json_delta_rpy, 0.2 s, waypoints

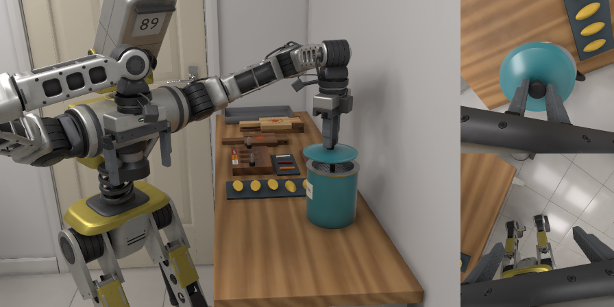R 310 -142 252, 0 0 -100, 0 -100 0, 110. L 441 311 220, 0 0 -100, -18 98 0, 27. Base. Camera 1043 -591 603, -68 64 -36, 69 72 -3

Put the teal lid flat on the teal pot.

{"right": {"position": {"x": -0.2, "y": -0.1, "z": 0.1}}, "left": {"position": {"x": -3.6, "y": 17.1, "z": -9.0}, "grip": 0.15}, "base": {"forward": 0.1, "left": 0.1, "turn_left": 0.0}}
